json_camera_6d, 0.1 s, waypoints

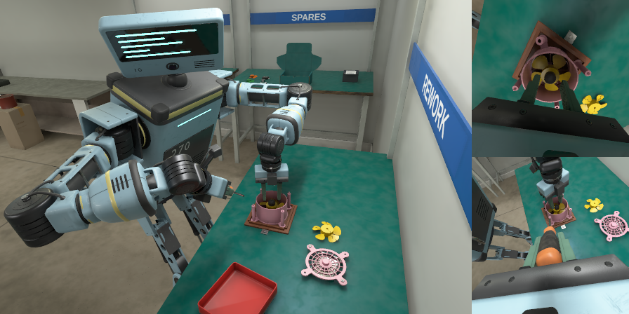R -34 92 855, 42 26 87, 86 20 -47, 30. L 128 140 1093, 7 87 49, 100 -5 -6, 40. Base. Camera 751, -6 -87 -49
{"right": {"position": [-0.034, 0.092, 0.855], "rotation": [0.293, -0.946, 0.138, 0.860, 0.198, -0.469], "gripper": 0.030}, "left": {"position": [0.128, 0.140, 1.093], "rotation": [0.030, -0.489, 0.872, 0.997, -0.047, -0.061], "gripper": 0.040}, "base": [0.000, 0.000, 0.000]}

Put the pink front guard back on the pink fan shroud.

{"right": {"position": [-0.034, 0.092, 0.855], "rotation": [0.292, -0.946, 0.141, 0.861, 0.196, -0.469], "gripper": 0.000}, "left": {"position": [0.129, 0.126, 1.079], "rotation": [-0.061, -0.475, 0.878, 0.996, -0.093, 0.019], "gripper": 0.040}, "base": [0.000, 0.000, 0.000]}
